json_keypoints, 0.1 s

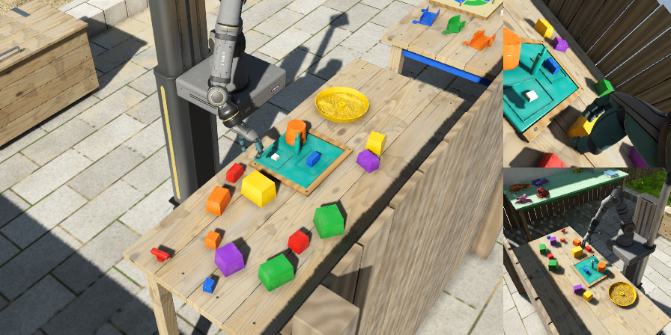R 312 -195 109, 1 0 -100, 100 9 1, 38, tips 13 14 104, 18 64 106, 3 65 105. Base. Camera 1179 -1238 1335, -46 56 -69, 78 63 -2
{"arm": {"points": [310.9, -194.9, 229.0, 283.0, -197.2, 108.8, 341.0, -192.2, 109.3], "thumb": [12.8, 14.0, 104.4], "index": [17.9, 64.5, 105.6], "middle": [2.9, 65.1, 105.4]}, "base": [0.0, 0.0, 0.000]}

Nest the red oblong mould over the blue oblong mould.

{"arm": {"points": [273.3, -226.0, 201.9, 244.8, -228.4, 81.8, 303.0, -223.2, 82.0], "thumb": [12.9, 13.7, 104.4], "index": [17.9, 64.5, 105.5], "middle": [3.0, 65.2, 105.3]}, "base": [0.0, 0.1, 0.000]}
